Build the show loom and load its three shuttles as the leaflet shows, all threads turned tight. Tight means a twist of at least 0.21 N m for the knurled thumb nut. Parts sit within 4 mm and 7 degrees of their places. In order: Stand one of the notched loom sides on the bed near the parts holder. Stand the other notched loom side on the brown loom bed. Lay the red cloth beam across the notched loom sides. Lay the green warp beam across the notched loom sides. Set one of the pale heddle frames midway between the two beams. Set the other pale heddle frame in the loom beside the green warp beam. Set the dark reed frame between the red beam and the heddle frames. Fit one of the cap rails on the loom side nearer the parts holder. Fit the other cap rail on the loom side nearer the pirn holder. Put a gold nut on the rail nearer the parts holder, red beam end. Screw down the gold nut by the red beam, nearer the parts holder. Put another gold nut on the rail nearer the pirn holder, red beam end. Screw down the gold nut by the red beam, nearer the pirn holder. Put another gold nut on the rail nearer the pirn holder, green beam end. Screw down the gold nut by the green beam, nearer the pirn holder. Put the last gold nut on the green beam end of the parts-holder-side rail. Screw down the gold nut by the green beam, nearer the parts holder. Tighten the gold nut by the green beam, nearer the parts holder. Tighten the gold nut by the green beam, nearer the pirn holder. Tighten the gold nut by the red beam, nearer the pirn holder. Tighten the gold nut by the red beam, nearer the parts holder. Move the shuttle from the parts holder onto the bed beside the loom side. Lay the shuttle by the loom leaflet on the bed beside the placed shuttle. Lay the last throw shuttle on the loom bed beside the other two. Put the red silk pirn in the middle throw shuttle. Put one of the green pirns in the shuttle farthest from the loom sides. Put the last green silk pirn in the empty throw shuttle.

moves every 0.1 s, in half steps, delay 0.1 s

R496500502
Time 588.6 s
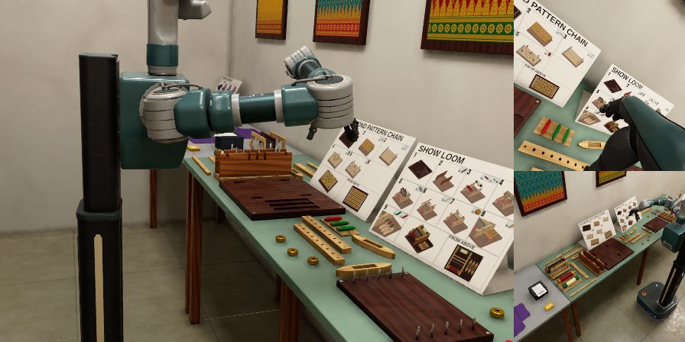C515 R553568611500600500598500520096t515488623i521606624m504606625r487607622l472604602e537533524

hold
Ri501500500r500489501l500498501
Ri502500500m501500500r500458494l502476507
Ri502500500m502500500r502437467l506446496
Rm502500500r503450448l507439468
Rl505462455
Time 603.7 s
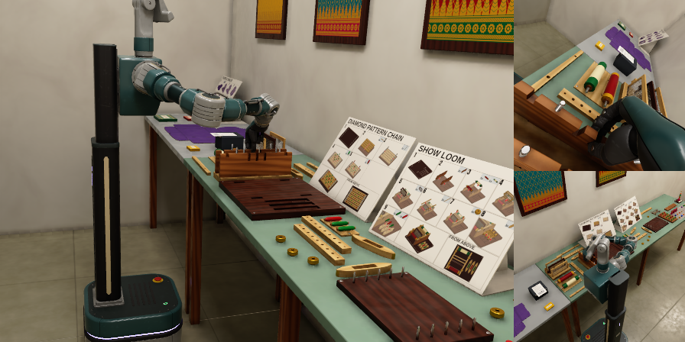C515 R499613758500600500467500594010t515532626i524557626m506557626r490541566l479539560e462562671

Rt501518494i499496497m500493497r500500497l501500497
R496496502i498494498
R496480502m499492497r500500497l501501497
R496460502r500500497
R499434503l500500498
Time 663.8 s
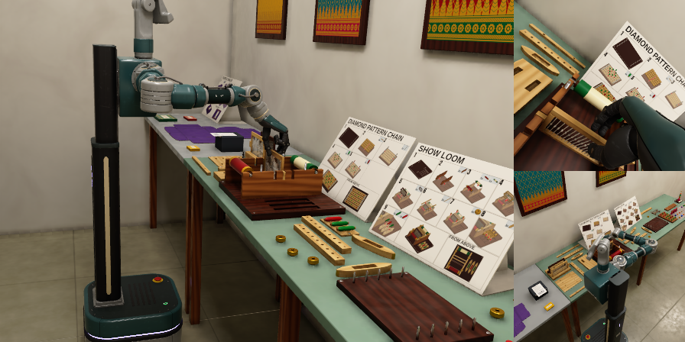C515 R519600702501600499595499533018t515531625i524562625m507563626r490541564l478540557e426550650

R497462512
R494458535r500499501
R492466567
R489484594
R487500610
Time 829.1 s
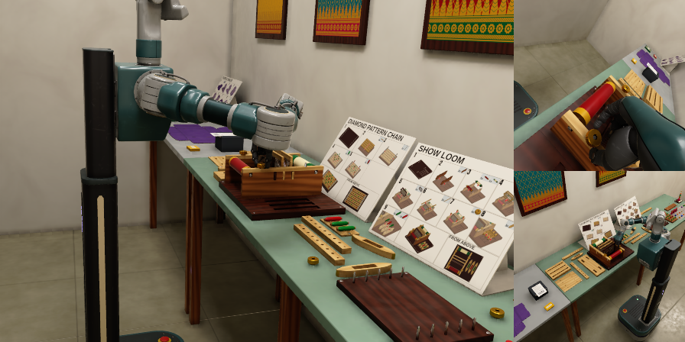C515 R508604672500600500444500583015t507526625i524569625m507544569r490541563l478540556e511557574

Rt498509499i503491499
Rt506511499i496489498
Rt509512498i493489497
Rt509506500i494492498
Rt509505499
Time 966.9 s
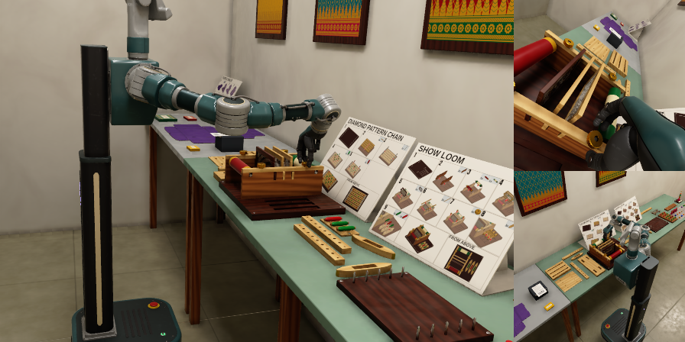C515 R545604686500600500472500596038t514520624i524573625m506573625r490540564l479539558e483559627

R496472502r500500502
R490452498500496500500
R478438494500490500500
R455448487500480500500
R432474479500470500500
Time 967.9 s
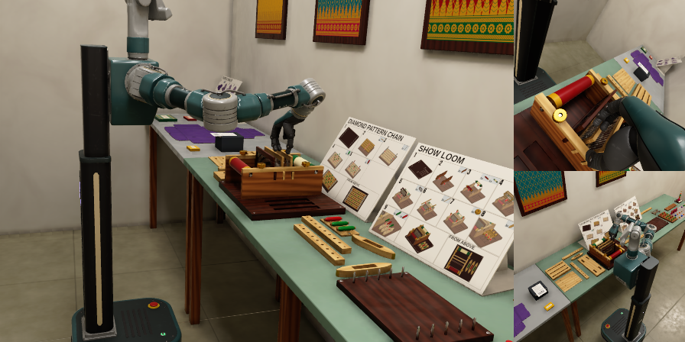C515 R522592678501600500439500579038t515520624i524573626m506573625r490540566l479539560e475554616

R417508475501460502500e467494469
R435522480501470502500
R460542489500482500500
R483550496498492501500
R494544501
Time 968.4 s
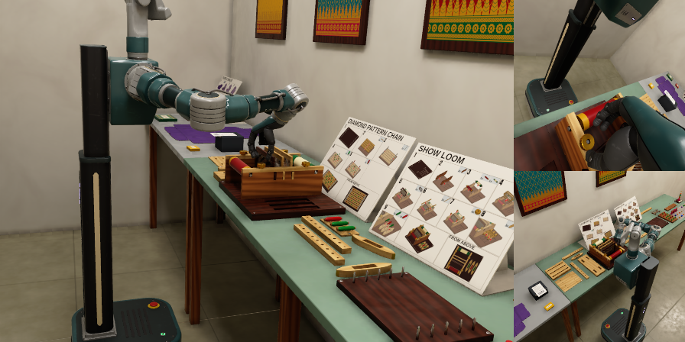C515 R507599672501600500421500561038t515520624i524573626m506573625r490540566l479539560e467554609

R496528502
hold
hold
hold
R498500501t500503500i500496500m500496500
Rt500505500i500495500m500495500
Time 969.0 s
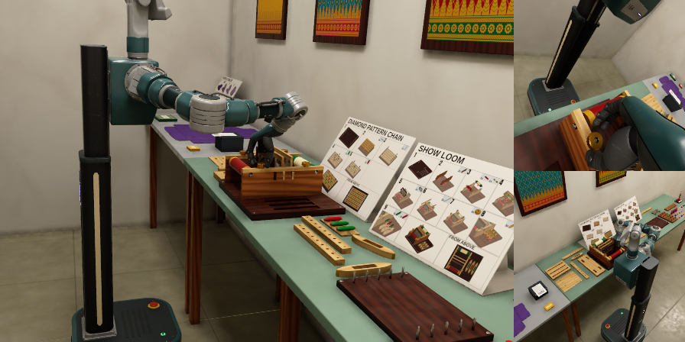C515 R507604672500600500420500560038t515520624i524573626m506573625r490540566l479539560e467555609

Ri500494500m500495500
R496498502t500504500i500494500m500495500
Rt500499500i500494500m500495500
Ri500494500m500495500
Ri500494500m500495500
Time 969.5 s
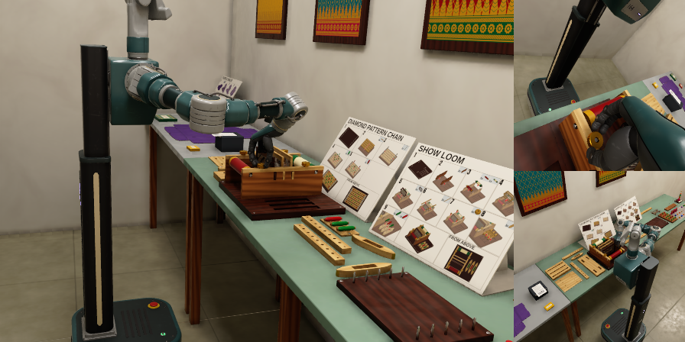C515 R507604672500600500420500560026t515524624i524564626m506566625r490540566l479539560e467555609

Ri500494500m500495500
Ri500499500m500494500
Rt501503500i499498499m500499499
Rt502516497i498492497m500495497r500500499l500500499
Rt503527492i498487495m499490494r500500497l500500497
R498498501500502500500t502524493l501500497
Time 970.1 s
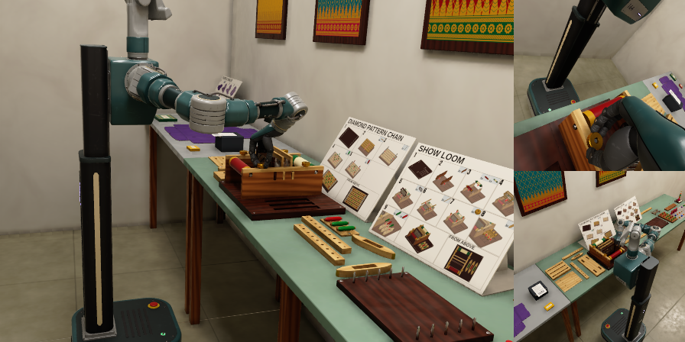C515 R507604672500600500420500560021t515524624i524559626m506560625r490540565l479540559e467555609

R498498501500510500500i498486495m499488495r500500497
R498498501500518500500i497486495r500500497l501501498
R499498503500522500500t503524493l500500498
R501498502502522499500r500500497l500500498
R501498502501522497500t505525492m500487494l500500498
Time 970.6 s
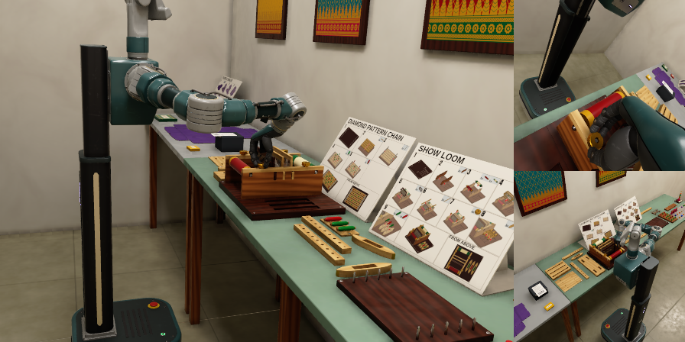C515 R507604672500600500428500570019t513525624i525558625m506560625r491540561l479540555e465555608

R501498502499522498500t506528490i496485494m500486493r499501497l500501498
R501498502500522500500t506531489i496483493m499484492l500501498
R503498501500522500500t506532488l500501498
R503498501500524500500m498483491r500501498
R503498501499524498500t508531488m499482491l500501499
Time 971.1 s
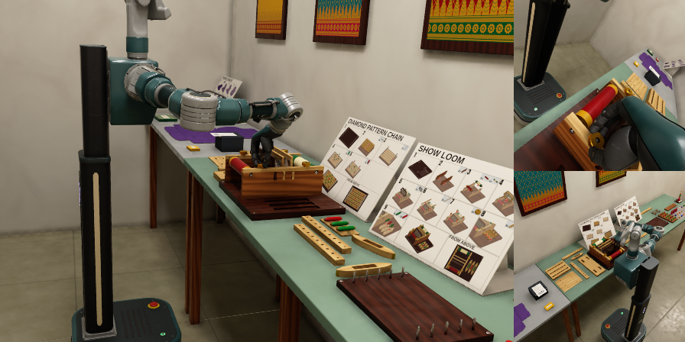C515 R507604672499600500443500582018t512527624i524557625m506561626r490541557l478541552e462553605

R503498503501524497500
R505498502501522497500t509530489r500502499
R505498502499516498500
R505498502499512498500
R505498502499510498500
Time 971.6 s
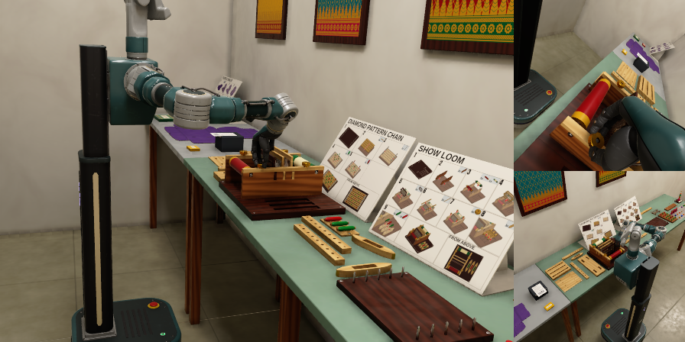C515 R507604672500600500457500590017t512527624i524556625m505561625r490543556l478542551e458552602

R505498502502510499500
R505498502502508499500
R505498502499508498500
R505498502499510498500t510531489
R505498502499510498500
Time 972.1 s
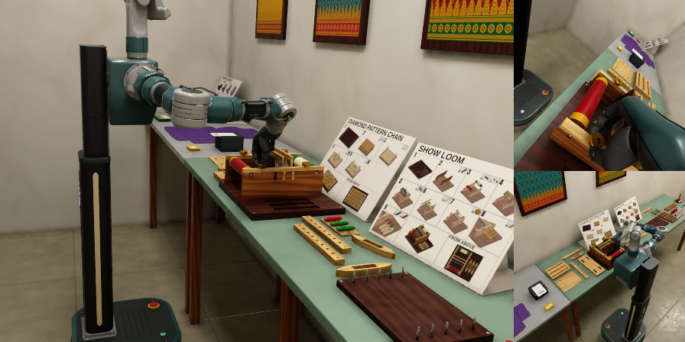C515 R507604672499600500463500593017t512527624i524556625m505561626r490543556l478542551e457551601

R505498502499510498500
R505498502499510498500
R505498502501510497500
R505498502501508497500
R505498502499508498500
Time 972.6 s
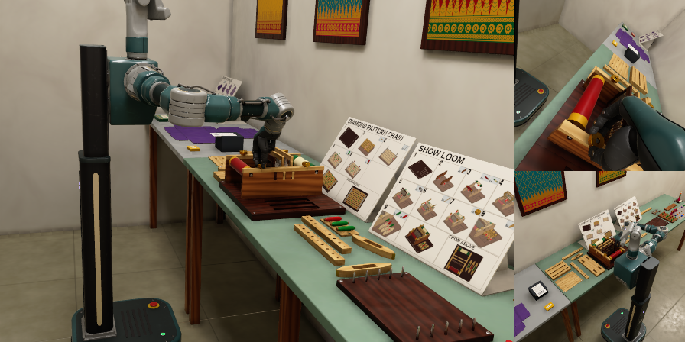C515 R507604672500600500469500595017t513527624i524556625m505561626r490543556l478542551e455550600

R505498502500510500500
R505498502500510500500
R505498502499510498500t510531488
R505498502499510498500
R505498502499510498500
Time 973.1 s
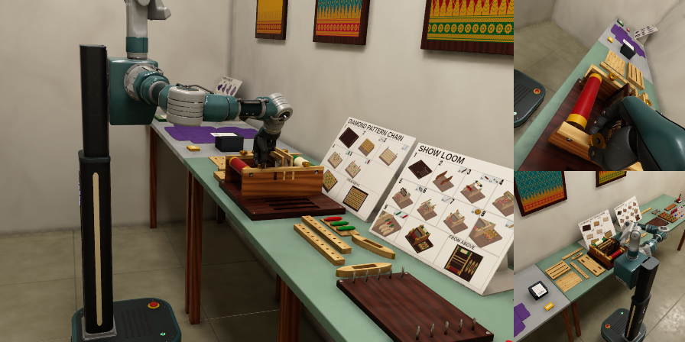C515 R507604672499600500475500597017t513527624i524555625m505561626r490543556l478542551e454550600

R505498502499510498500
R505498502499510498500
R507498501501510497500
R507498501502510499500
R507498501500510500500t511531488m500481490
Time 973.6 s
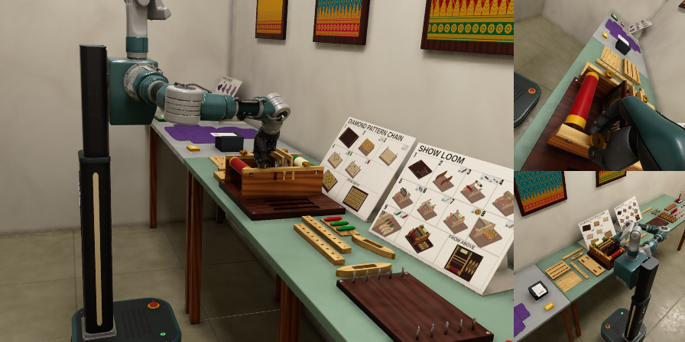C515 R507604672500600500482500598017t513527624i524555625m505561626r490543556l478542551e452549599

R499500503500498500500
R499500503499494498500
hold
hold
Rt511532487i496487494
hold
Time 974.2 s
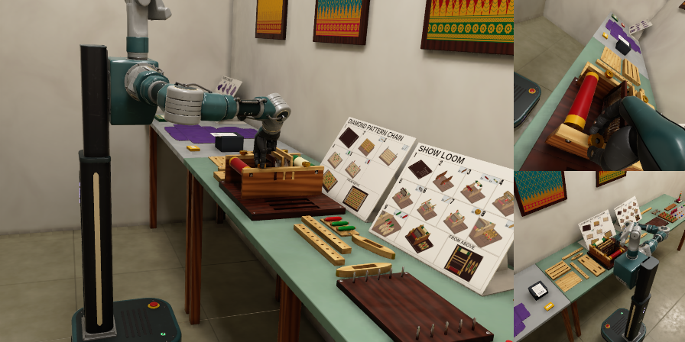C515 R507604672500600500480500598017t514526624i524555625m511561625r490543556l478542551e452549599

Rt506517496i498493498m496490496
Rt499500500i501500500m500499500
Rt499499500i501500500m501501500
Rt500499500i500501500m501501500
Rt501499499i500502499m501502499
Rt501498499i500502499m501502499
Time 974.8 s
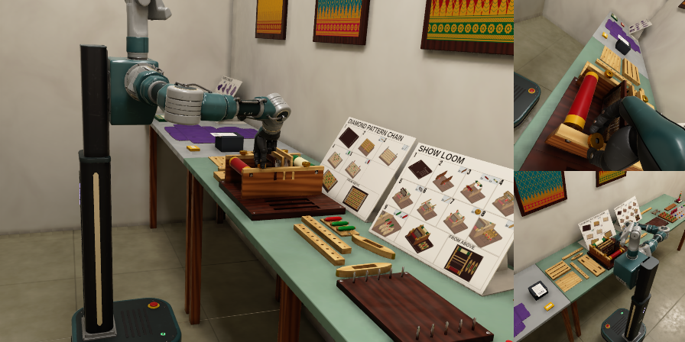C515 R507604672500600500481500598022t514524624i525557625m511563626r490543556l478542551e452549599

Rt501493500i500513500m500509500r500498504l501498502
Ri500518500m497510500l500499503
Rt500497500i499513500r500498507l501498505
Rt500501500i499505500m497503500r500500504l500499504
R496490502t500502500m498500500r500500504
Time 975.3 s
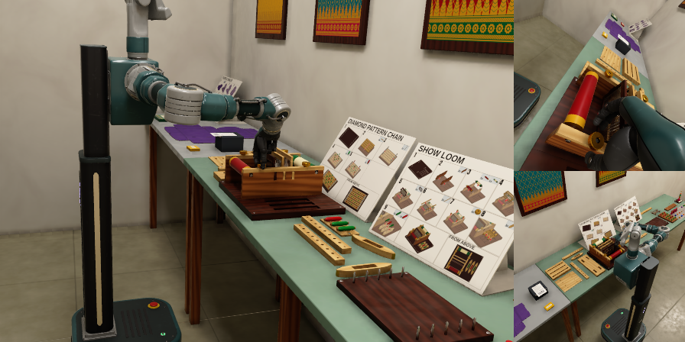C515 R507604672500600500481500598041t515518624i524574625m509573625r490541561l479540555e452549599

R496476502m498500500l500500502
R495462509500496500500i500499500r500500502
R490454522500492500500t500501500r500500502l500500502
R483460542500482500500
R477478562500472500500r500499501l501500501
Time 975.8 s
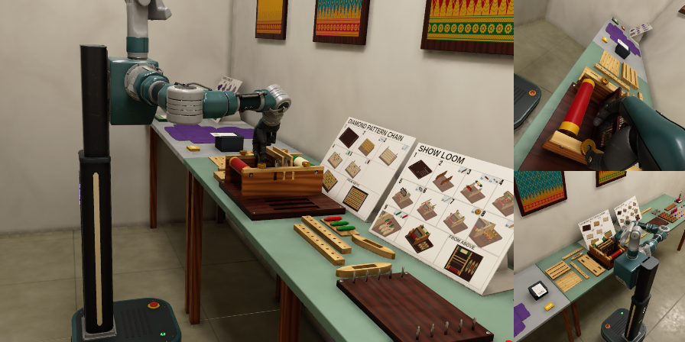C515 R506596675500600500477500597039t515520624i524573625m506574625r490541565l478539559e453549599

R473496577500466500500
R472500582500464500500
R470500581500462500500
R470500581500462500500
R470500581500464500500e560520559
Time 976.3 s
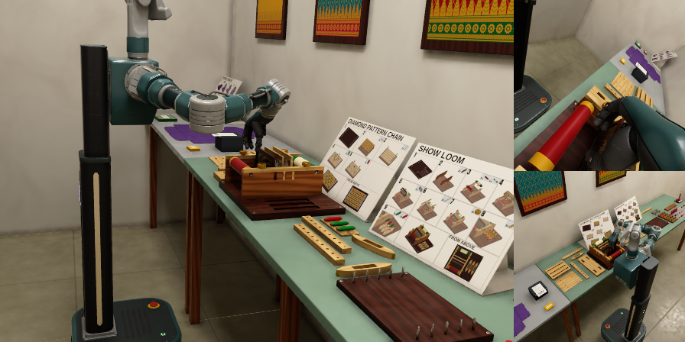C515 R499595694500600500448500586038t515520624i524573625m506574625r490540566l479540559e467555609

R470500581500464500500e558518562
R469500579500464500500e556516567
R471502578500464500500
R476512565499472498500
R483530542502482499500
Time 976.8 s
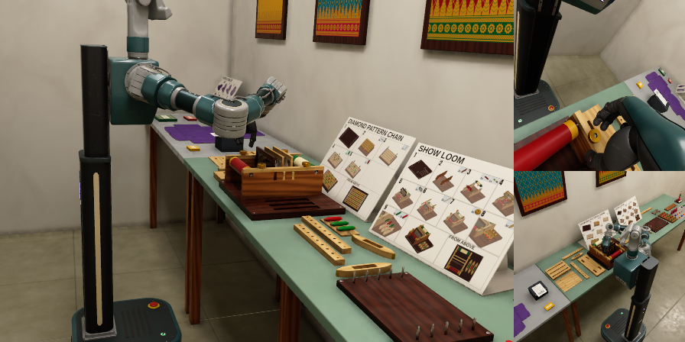C515 R492595714500600500424500565038t515520624i524573625m506574625r490540566l479540559e482560626

R490540517502490499500
R495538504
R496526502
hold
hold
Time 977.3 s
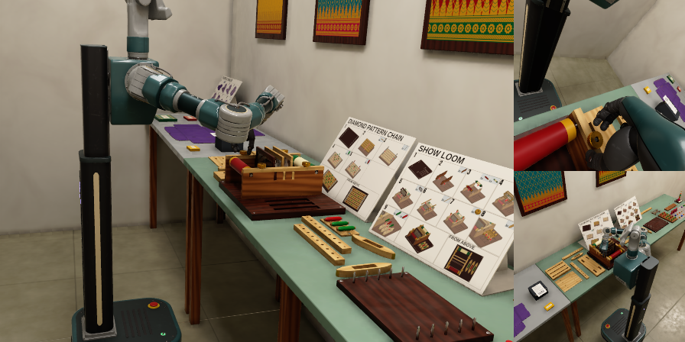C515 R491604718500600500420500560038t515520624i524573625m506574625r490540566l479540559e484565631

hold
Rt500504500i500496500m500496500
hold
Rt500504500i500496500m500496500
Rt500503500i500496500m500496500
Rt500503500i500496500m500496500
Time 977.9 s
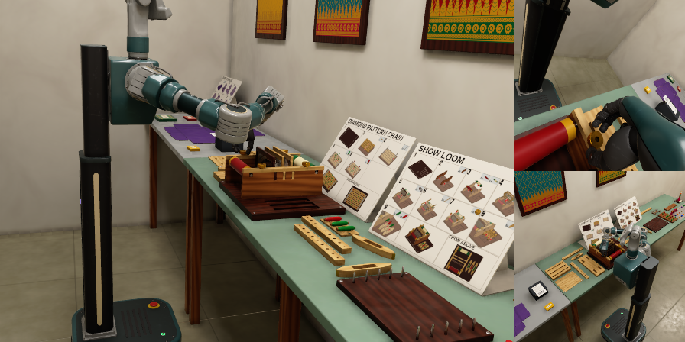C515 R491604718500600500420500560030t515524624i524569625m506569625r490540566l479540559e484565631

Rt500503500i500496500m500496500
Rt500499500i500496500m500496500
Ri500496500m500496500
Ri500496500m500501500
Ri500496500m500501500
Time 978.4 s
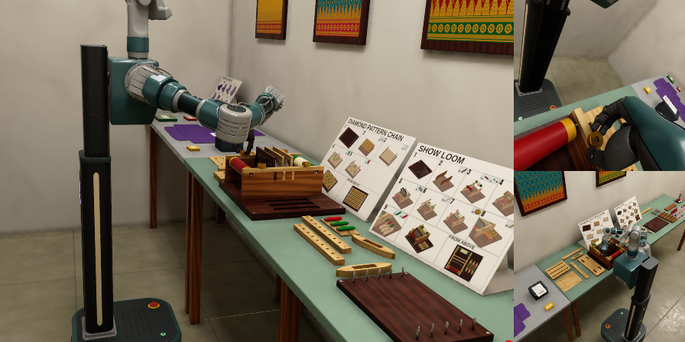C515 R491604718500600500420500560024t515524624i524563625m506564625r490540566l479540559e484565631

Rt500501500i499500500m500499500
Rt501511498i499496498m500494498r500500499l500500499
Rt501516496i498494497m500492497r500500497l500500497
Rt501516496i499493498m500492497
R499500503500506500500t502518495i498491498m499491497r500500497l501500497
R499500503500514500500t502521494i498489497m499490496r500500497
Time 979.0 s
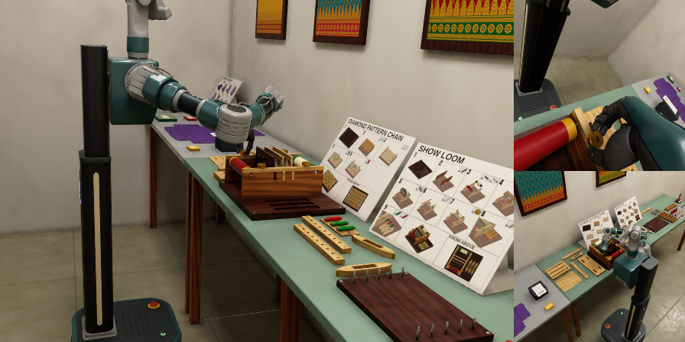C515 R491604718500600500420500560021t515527624i524562625m507563625r490540563l479540557e484565631

R499500503500520500500l500501498
R499500503500522500500t503523492i498488495m500489495r500500497l500500498
R499500503500522500500t505527491i498487495m499487494l500500498
R500500504500522500500t506529489i498486494m499486493r500501497l500501498
R502498504500522500500l500501498
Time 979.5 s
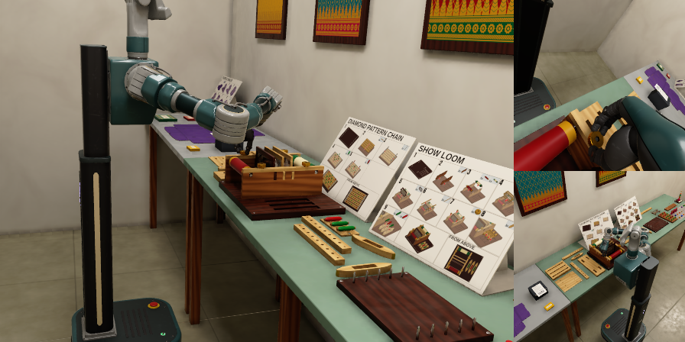C515 R491604718500600500430500572019t513527624i523561625m506563625r491540559l479540554e482565628

R503498503499524498500m500485493
R503498503499524498500r499501499l500501499
R503500503501524497500
R503498503502520499500e490490482
R503498503500514500500t507527490m498483493r500501499
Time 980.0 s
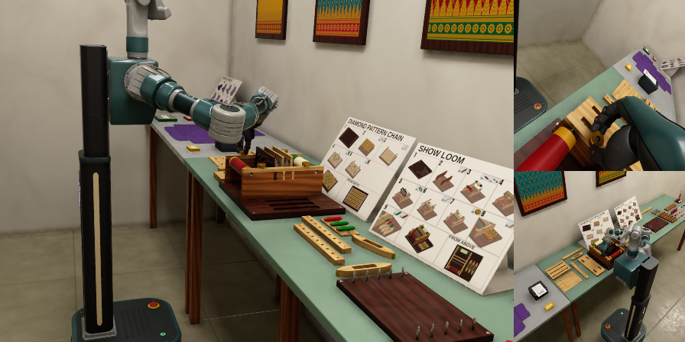C515 R491604718500600500445500584018t513529623i524560624m508564625r490542557l478542551e480564624

R503498503500510500500
R505498502499510498500
R505498502501510497500
R505498502501510497500t509527490i497488496m497482492r500501499
R506498504500510500500
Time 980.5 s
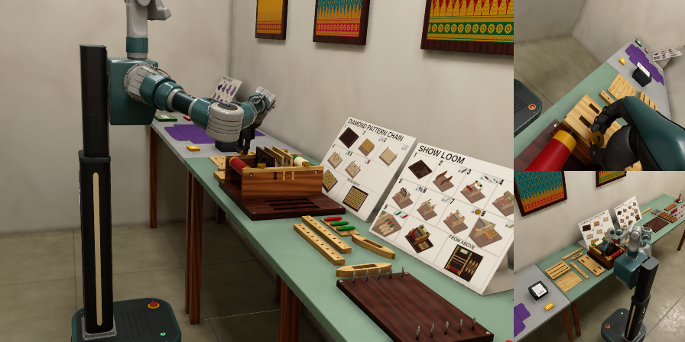C515 R491604718500600500453500588018t512529623i524559624m508564625r490542556l478542551e479563623

R506498504500510500500
R506500504499510498500
R506500504501510497500
R499500503500500500500
hold
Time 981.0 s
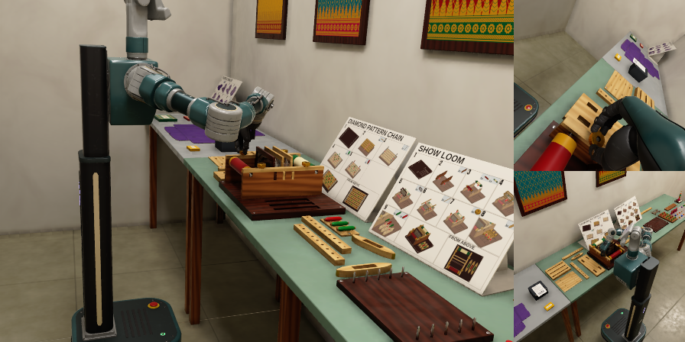C515 R491604718499600500459500591017t513529623i524559625m505563625r490543556l478542551e478563621

hold
hold
hold
R498500501500500500500
hold
hold
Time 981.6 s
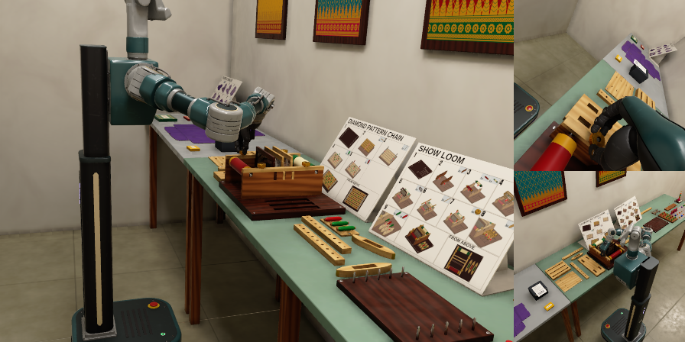C515 R490604718499600500457500590017t514529623i523558624m505563625r490543556l478542551e478563622

hold
hold
R498500501500500500500
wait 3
Rt506519494i499493497m501489495
Rt501504499i500498499m500497499
Rt500499500i500501500m500501500
Rt500499500i500502500m499501500
